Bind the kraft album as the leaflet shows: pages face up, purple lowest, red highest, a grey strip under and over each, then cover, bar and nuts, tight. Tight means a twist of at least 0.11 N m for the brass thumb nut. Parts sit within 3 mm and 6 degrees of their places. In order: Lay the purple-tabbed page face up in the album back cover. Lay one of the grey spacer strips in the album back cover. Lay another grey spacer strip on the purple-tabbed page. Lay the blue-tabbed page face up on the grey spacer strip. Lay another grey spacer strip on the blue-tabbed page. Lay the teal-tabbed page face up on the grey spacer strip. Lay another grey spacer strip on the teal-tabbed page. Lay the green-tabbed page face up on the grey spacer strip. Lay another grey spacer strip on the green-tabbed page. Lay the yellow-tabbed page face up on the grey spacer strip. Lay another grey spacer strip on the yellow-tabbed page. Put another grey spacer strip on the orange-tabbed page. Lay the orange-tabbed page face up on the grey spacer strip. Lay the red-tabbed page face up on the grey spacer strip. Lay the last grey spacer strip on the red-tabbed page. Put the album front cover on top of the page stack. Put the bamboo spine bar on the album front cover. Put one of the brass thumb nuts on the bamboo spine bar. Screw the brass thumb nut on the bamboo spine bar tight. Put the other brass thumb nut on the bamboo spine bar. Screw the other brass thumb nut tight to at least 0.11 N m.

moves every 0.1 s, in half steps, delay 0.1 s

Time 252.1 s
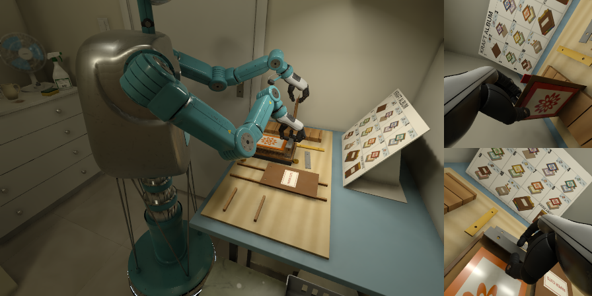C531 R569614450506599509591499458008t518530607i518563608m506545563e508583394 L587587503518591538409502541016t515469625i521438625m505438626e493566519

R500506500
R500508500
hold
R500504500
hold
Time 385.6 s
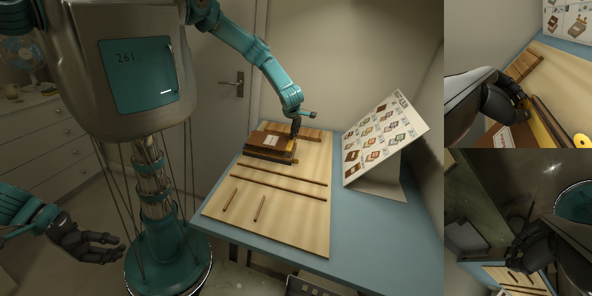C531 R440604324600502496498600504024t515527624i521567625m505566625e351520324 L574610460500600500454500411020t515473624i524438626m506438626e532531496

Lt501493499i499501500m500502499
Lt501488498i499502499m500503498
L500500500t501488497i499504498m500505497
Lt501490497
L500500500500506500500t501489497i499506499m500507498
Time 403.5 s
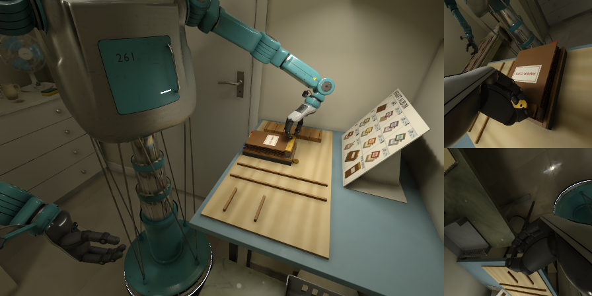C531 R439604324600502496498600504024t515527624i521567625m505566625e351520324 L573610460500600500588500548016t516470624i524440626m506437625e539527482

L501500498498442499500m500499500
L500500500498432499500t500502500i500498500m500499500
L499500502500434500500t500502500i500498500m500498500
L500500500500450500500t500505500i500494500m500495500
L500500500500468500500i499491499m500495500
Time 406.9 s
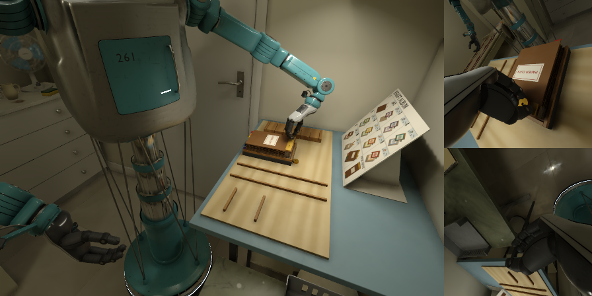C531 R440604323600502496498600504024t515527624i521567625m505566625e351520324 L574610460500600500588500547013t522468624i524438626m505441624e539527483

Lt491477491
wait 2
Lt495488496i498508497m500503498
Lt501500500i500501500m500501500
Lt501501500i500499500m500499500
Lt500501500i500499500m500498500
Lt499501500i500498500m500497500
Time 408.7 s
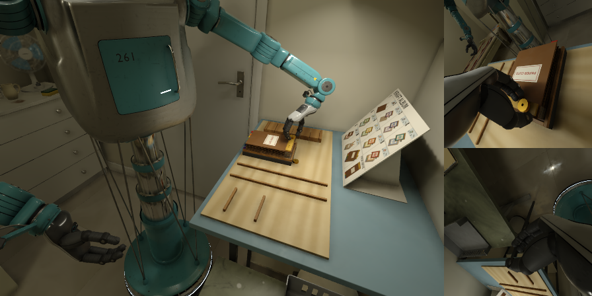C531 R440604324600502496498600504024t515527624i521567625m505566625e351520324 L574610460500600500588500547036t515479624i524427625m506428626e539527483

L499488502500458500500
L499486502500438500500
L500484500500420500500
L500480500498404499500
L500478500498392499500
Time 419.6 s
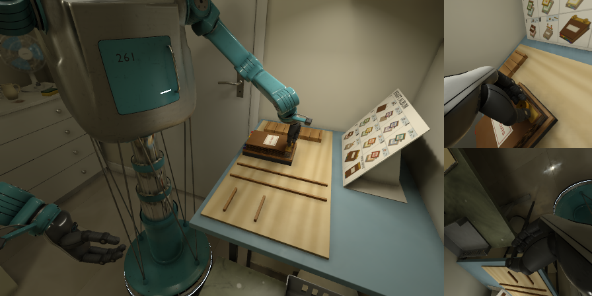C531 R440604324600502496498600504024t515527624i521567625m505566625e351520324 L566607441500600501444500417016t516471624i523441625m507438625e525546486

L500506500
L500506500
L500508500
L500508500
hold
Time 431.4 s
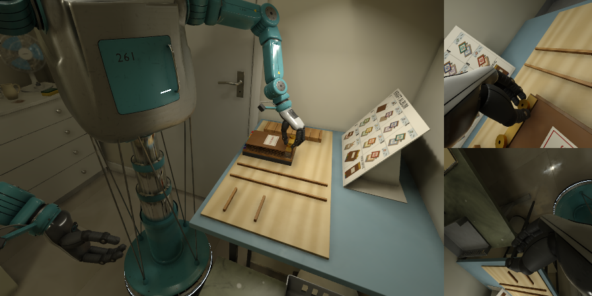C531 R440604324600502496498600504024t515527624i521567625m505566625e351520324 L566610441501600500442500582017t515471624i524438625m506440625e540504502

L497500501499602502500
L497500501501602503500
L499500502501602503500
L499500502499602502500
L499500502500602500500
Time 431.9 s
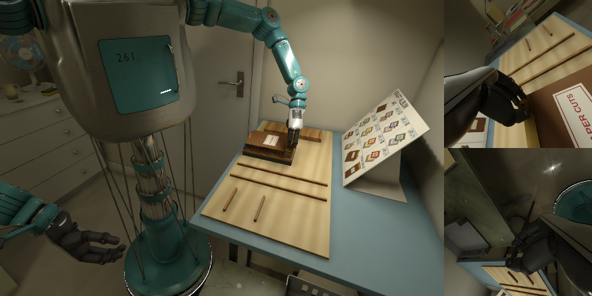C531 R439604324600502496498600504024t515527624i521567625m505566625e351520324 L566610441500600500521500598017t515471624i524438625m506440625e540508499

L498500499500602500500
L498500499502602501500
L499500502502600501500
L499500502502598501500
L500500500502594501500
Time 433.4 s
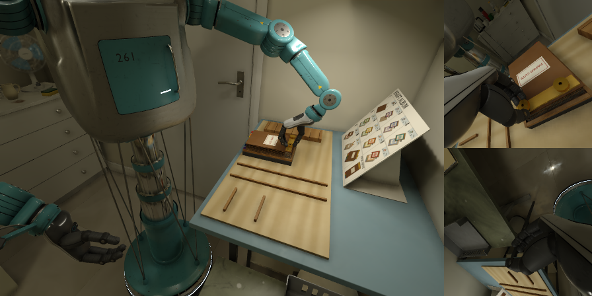C531 R439604324600502496498600504024t515527624i521567625m505566625e351520324 L565610442500600500597500476017t514471624i524438625m506440626e545518463

L500500500500462500500t500501500i500499500m500499500
L500500500500442500500i500498500m500499500
L500502500500420500500t501501500i500497500m500498500
L500500500500402500500t501502500i500497500m500498500
L500500500500388500500t501504500i500495500m500495500
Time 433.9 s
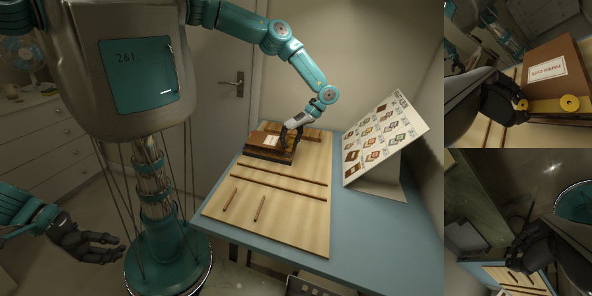C531 R440604324600502496498600504024t515527624i521567625m505566625e351520324 L565610441500600501594500535022t514474624i524435626m506437626e545517475

L500500500498380499500i500495500m500493499
L500498500498378499500t501501500i500497500m500495499
L500498500498378499500
L500498500498378499500
L500498500498378499500
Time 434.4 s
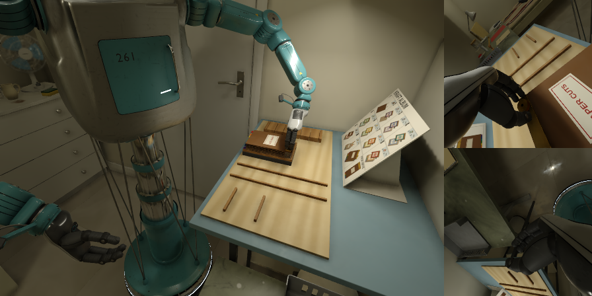C531 R440604324600502496498600504024t515527624i521567625m505566625e351520324 L566610441500600501524499597030t515476624i524431626m506431625e542510495

L501498498496378500500
L500496496496378500500e500478509
L500498500498378499500
L497502505502380501500
L496502503502384501500
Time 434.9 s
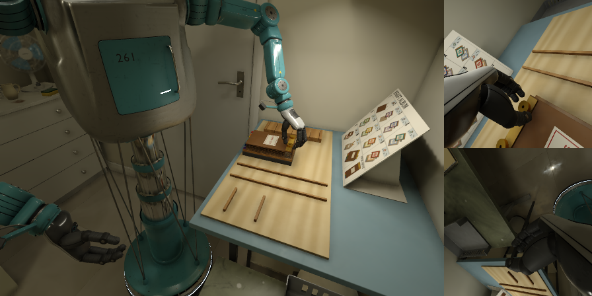C531 R439604324600502496498600504024t515527624i521567625m505566625e351520324 L566610441500600499425500566030t515476625i524431626m506431625e540504502

L498500499502392501500
L498500499503410499500e517526446
L498500499501428498500
L500500500501450498500
L500500500502470501500
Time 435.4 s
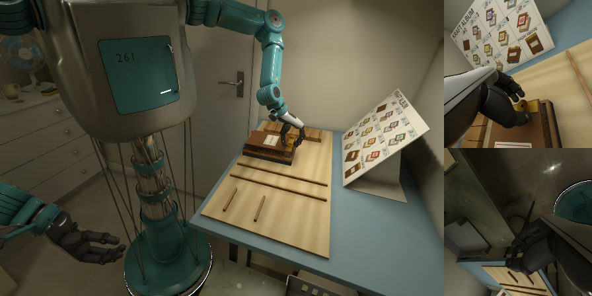C531 R440604324600502496498600504024t515527624i521567625m505566625e351520324 L566610441500600499400500491030t515476625i524431626m506431625e543510492

L498500499502486501500
hold
hold
hold
Lt500494500i500506500m500504500
hold
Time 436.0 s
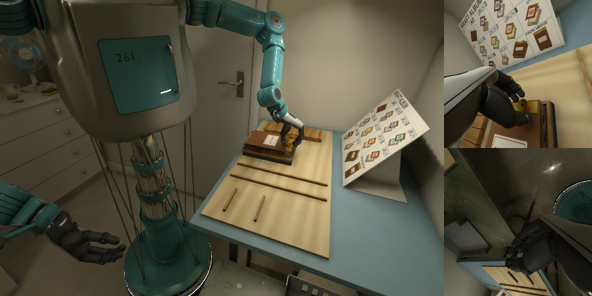C531 R440604324600502496498600504024t515527624i521567625m505566625e351520324 L565610441500600500402500481028t515475625i524432626m506432625e543511489

Lt500494500i500506500m500504500
L502500501t500495500i500506500m500505500
Lt500501500i500506500
Li500501499m500502500
Lt500493498i499502498m500500499
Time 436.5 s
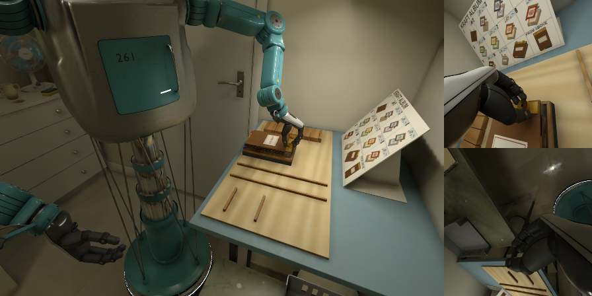C531 R439604324600502496498600504024t515527624i521567625m505566625e351520324 L566610441500600500402500482019t515472625i524439626m506437625e543511489

Lt501488497i499503499m500501499
Lt501486497i499505499m500503499
Li499506499m500504499
L502500501500502500500i499506498
L502500501500508500500
L500500500500522500500
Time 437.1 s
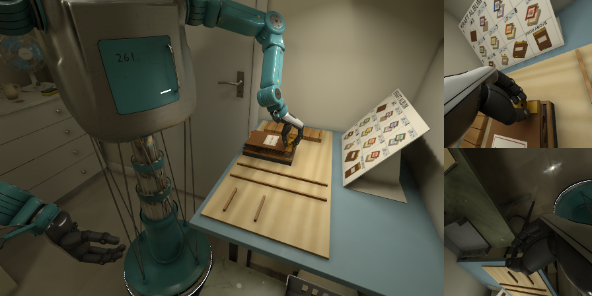C531 R439604324600502496498600504024t515527624i521567625m505566625e351520324 L566610441500600500402500482017t515470625i524439626m506437625e543511489

L500500500500536500500
L500500500498552499500
L502500501498568499500e490478537
L502500501500582500500
L500500500500592500500
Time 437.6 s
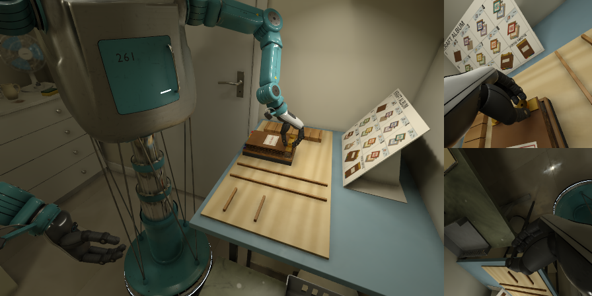C531 R439604324600502496498600504024t515527624i521567625m505566625e351520324 L565610441500600500404500526017t515470625i524439625m506437625e541507498

L501500498500598500500
L501500498500602500500
L501500498500602500500
L501500498499602502500
L500500500499600502500e505518487
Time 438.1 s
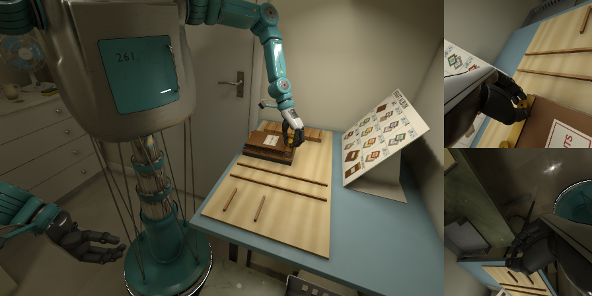C531 R439604324600502496498600504024t515527624i521567625m505566625e351520324 L565610441501600501451500587017t516470625i524439625m506437625e539504503

L500500500499600502500
L500500500500600500500
L501500498500600500500
L500500500500600500500
L500500500502600501500
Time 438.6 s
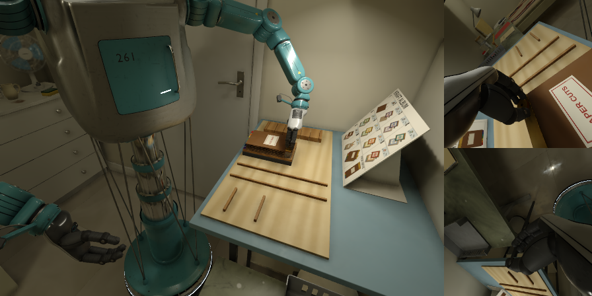C531 R439604324600502496498600504024t515527624i521567625m505566625e351520324 L565610442501600500538500593016t516469625i524439625m506437625e542510495

L498500499502600501500
L499500497502600501500
L498502499502596501500t499489497m500504498
L498500499502588501500
L498500499500576500500
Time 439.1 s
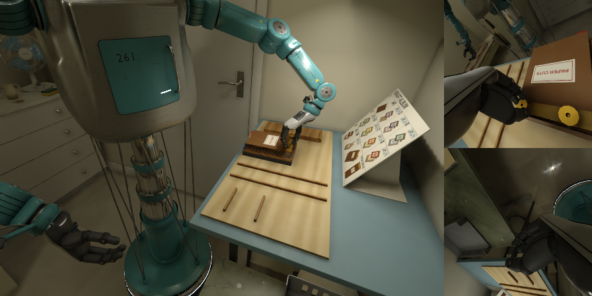C531 R440604324600502496498600504024t515527624i521567625m505566625e351520324 L565610442500600500598500521016t515469625i524439625m506437625e545518471

L499500497500562500500
L498500499501546498500
L498500499501530498500
L498500499500516500500
L498500499502506501500
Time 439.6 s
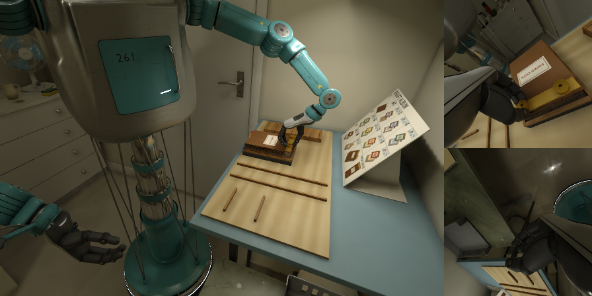C531 R440604324600502496498600504024t515527624i521567625m505566625e351520324 L565610442500600500597500477017t515470625i524439625m506437625e545518464

hold
hold
L498500499500492500500t501491498i499504499m500503499
L498500499500480500500t500497500i500501500m500501500
L500500500498460499500t500501500i500499500m500499500
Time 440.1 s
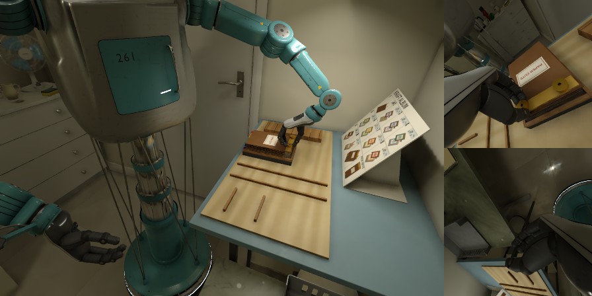C531 R440604324600502496498600504024t515527624i521567625m505566625e351520324 L565610442500600501597500478017t515470625i524439625m506437625e545518464

L500500500498442499500t500501500i500499500m500499500e503492533
L498502499500420500500t500502500i500498500m500498500
L501500498500402500500t501502500i500497500m500498500
L500500500500388500500t501505500i500493500m500494500
L500498500498382499500t501504499m500496500
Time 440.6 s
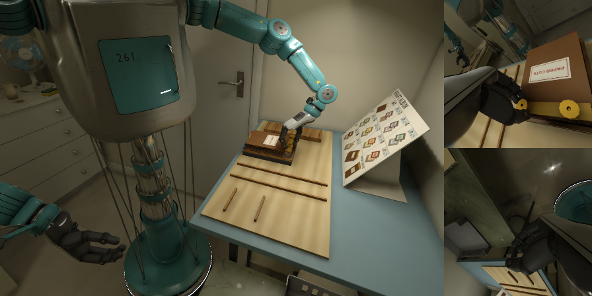C531 R440604324600502496498600504024t515527624i521567625m505566625e351520324 L565610441500600501594499535023t514473625i524436626m506434625e545516475

L500498500498378499500i500496500m500498500
L502498501498378499500t500500499
L503498499498378499500
L501498498498378499500
L500498500498378499500
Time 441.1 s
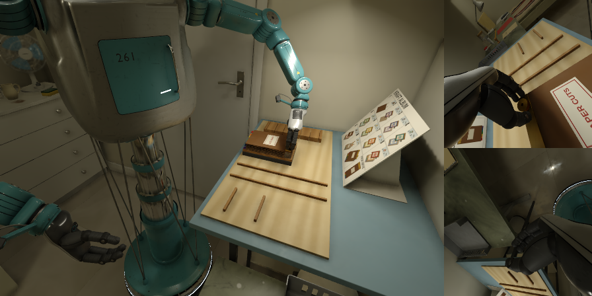C531 R440604324600502496498600504024t515527624i521567625m505566625e351520324 L566610441500600501503499600030t515476624i524430626m506430625e540507501

L501496498496380498500e499478511
L501496498496380498500
L497502505502380501500
L499502502503384499500
L500502500503392499500
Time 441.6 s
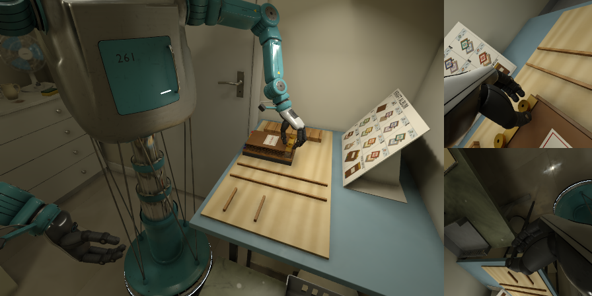C531 R439604324600502496498600504024t515527624i521567625m505566625e351520324 L566610442499600500413500549031t515476624i524430626m506430625e541507499

L499500497501410498500
L499500497501428498500
L501500498501452498500e509512464
L501500498500470500500
L501500498500486500500
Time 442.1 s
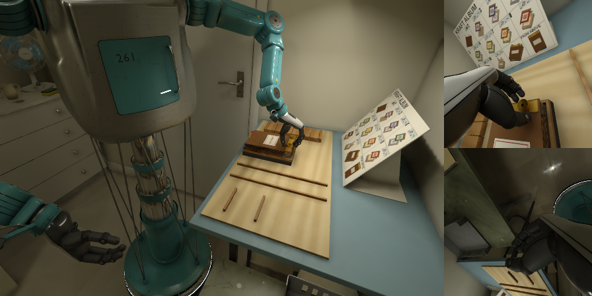C531 R440604324600502496498600504024t515527624i521567625m505566625e351520324 L566610442500600500401500487031t515476624i524430626m506430625e543511491

hold
hold
Lt500498500i500504500m500503500
Lt500496500i500506500m500505500
L500500500i500506500m500505500
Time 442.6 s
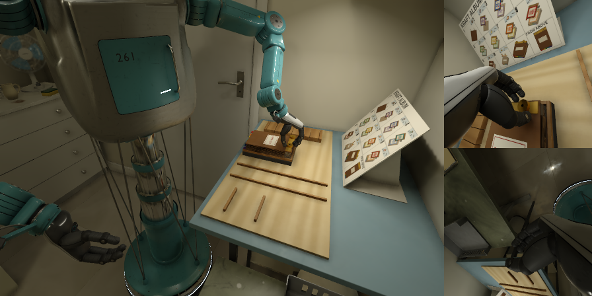C531 R440604324600502496498600504024t515527624i521567625m505566625e351520324 L566610442500600500402500481028t515475624i524433626m506432625e543511489

Lt500497501i500506500m500505500
Lt500497500i500506500m500505500
Lt500501500i500506500m500505500
Li499501499m500505500
Lt501495499i499504498m500501499
Lt501490498i499505498m500501498
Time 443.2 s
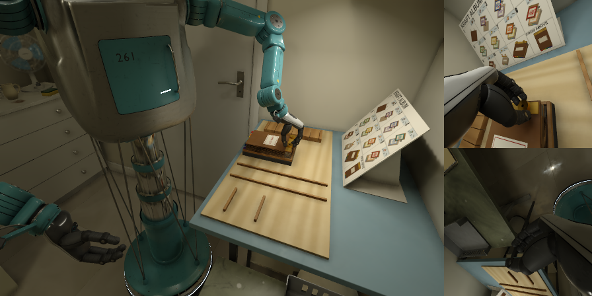C531 R440604324600502496498600504024t515527624i521567625m505566625e351520324 L566610442500600500402500481018t515473624i524439626m507439625e543511489

Lt501488497i499506498m500502498
Lm500503499
L500500500500506500500t501490498
L500500500500516500500i499507498m499504498
L500500500500530500500
L500500500500544500500
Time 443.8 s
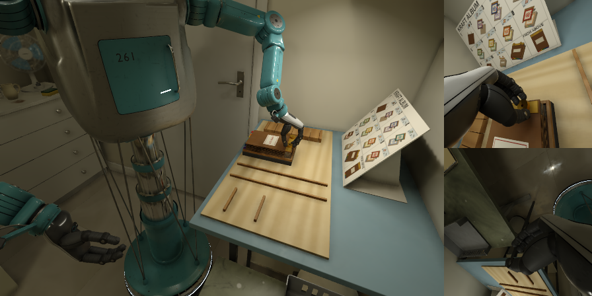C531 R439604324600502496498600504024t515527624i521567625m505566625e351520324 L566610441500600500401500489017t515471624i525439626m506439625e543511490

L500500500500560500500
L500500500500574500500t500490497
L500500500500588500500
L502498501500596500500
L502498501498598499500
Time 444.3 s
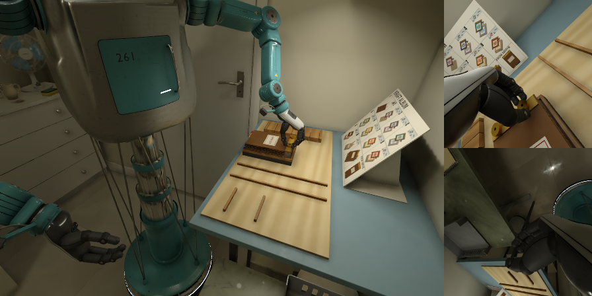C531 R439604324600502496498600504024t515527624i521567625m505566625e351520324 L565610441500600501418500558016t516471624i525440625m506439624e540506501

L500500500498600499500
L500500500500600500500
L500498500502600501500
L502500501501600503500e506518480
L502500501499600502500
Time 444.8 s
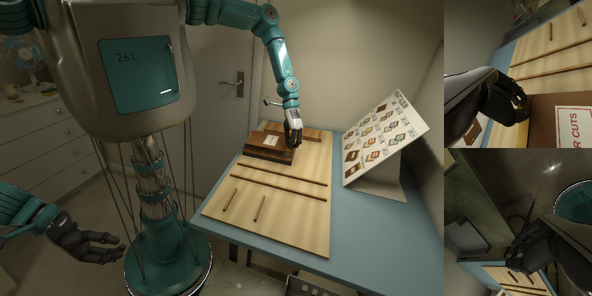C531 R440604324600502496498600504024t515527624i521567625m505566625e351520324 L565610441501600500485500599016t516471624i525440626m506439624e540505502

L499500502500598500500
L500500500500598500500
L500500500502600501500
L500500500502600501500e517526414
L500500500502600501500
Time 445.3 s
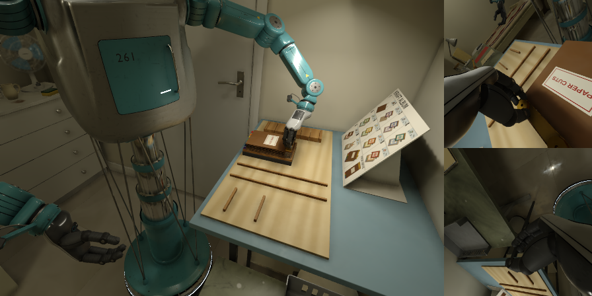C531 R439604324600502496498600504024t515527624i521567625m505566625e351520324 L565610442500600500568500573016t515470624i525440626m506439625e543513489

L500500500502598501500
L500500500502592501500
L500500500500584500500
L500500500500568500500
L500500500501554498500t499491498i498507498m501504499
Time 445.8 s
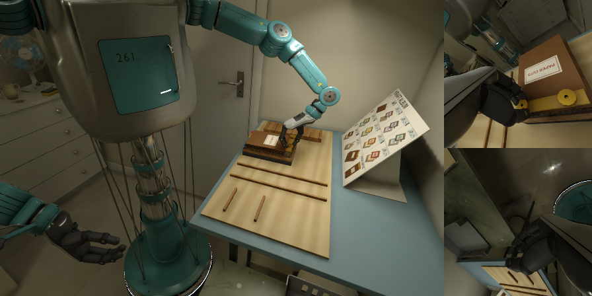C531 R440604324600502496498600504024t515527624i521567625m505566625e351520324 L565610442500600500600500495016t515471624i525440626m506439625e545519467

L500500500501536498500
L500500500500522500500
L500500500500510500500
hold
hold
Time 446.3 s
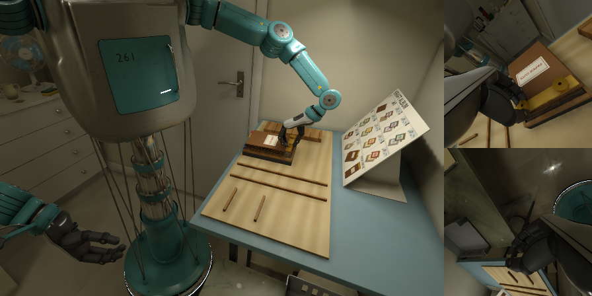C531 R440604324600502496498600504024t515527624i521567625m505566625e351520324 L565610442500600500597500476016t514471624i524440626m507439625e545518464

L500500500500492500500t500492499i499505499m500503499
L500500500500480500500t500497500i500502500m500501500
L500500500500460500500t500501500i500499500m500499500
L500500500500442500500m500499500
L500500500500420500500t501502499i499498499m500498499
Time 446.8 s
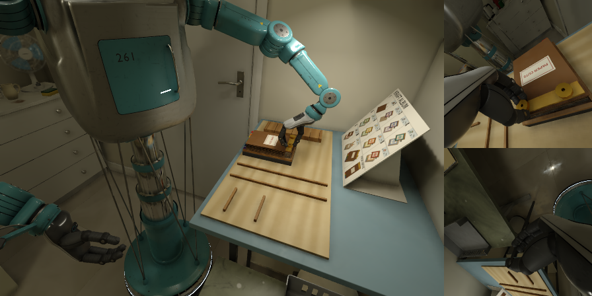C531 R439604324600502496498600504024t515527624i521567625m505566625e351520324 L565610442500600500600500496019t514472625i525439626m507438625e545518466

L500500500500402500500t501502500i500498500m500498500e501482572
L500500500500390500500t501505500i500493500m500494500
L500500500498382499500t500503500i500493500
L500500500497378501500t500501500
L500498500497378501500i499498500
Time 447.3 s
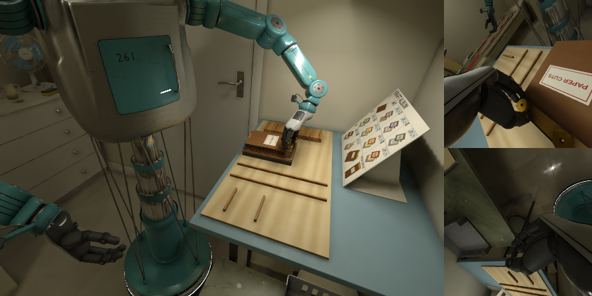C531 R440604324600502496498600504024t515527624i521567625m505566625e351520324 L565610442500600501563499578030t515477624i525432626m507431625e544514485

L500498500498378499500
L500498500498378499500
L499498497498380499500
L500498496498380499500e500478509
L501498498498378499500
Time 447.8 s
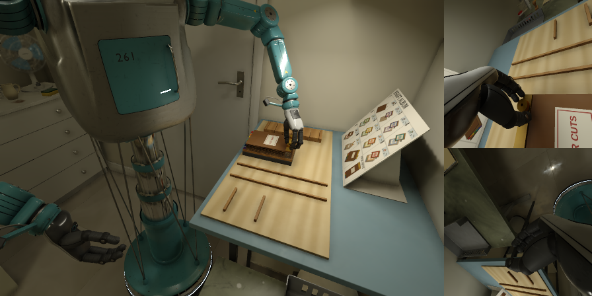C531 R439604324600502496498600504024t515527624i521567625m505566625e351520324 L566610440500600499451501587031t515476624i524430626m507431625e540504502

L497502505502380501500
L498500504500384500500
L497500501501392498500e519522449
L498502499503410499500
L499500497503428499500
